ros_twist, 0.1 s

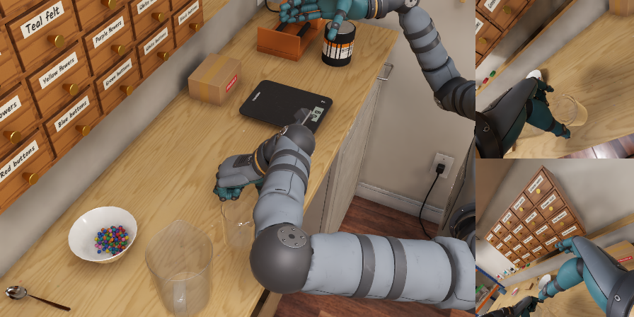R 470 -217 372, 26 95 -19, 96 -23 14, 96, tips 15 -12 123, 21 106 124, 4 106 125, -13 107 122, -28 104 102. L 475 71 135, 0 0 -100, -100 -5 0, 63, tips 15 7 125, 15 -100 126, 6 -43 74, -10 -40 66, -21 -39 60. Camera 179 647 883, 33 -63 -70, -89 -45 -1

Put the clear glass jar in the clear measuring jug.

right_twist: {linear: {x: 0.000, y: 0.000, z: 0.000}, angular: {x: 0.00, y: 0.00, z: 0.00}}
right_gripper: {position: 0.096}
right_thumb: {thumb_x: 0.000, thumb_y: 0.000, thumb_z: 0.000}
right_index: {index_x: 0.000, index_y: 0.000, index_z: 0.000}
right_middle: {middle_x: 0.000, middle_y: 0.000, middle_z: 0.000}
right_ring: {ring_x: 0.000, ring_y: 0.000, ring_z: 0.000}
right_little: {little_x: 0.000, little_y: 0.000, little_z: 0.000}
left_twist: {linear: {x: -0.002, y: -0.003, z: -0.074}, angular: {x: 0.00, y: 0.00, z: 0.00}}
left_gripper: {position: 0.062}
left_thumb: {thumb_x: 0.000, thumb_y: 0.000, thumb_z: 0.000}
left_index: {index_x: 0.000, index_y: 0.000, index_z: 0.000}
left_middle: {middle_x: 0.000, middle_y: 0.000, middle_z: 0.000}
left_ring: {ring_x: 0.000, ring_y: 0.000, ring_z: 0.000}
left_little: {little_x: 0.000, little_y: 0.000, little_z: 0.000}
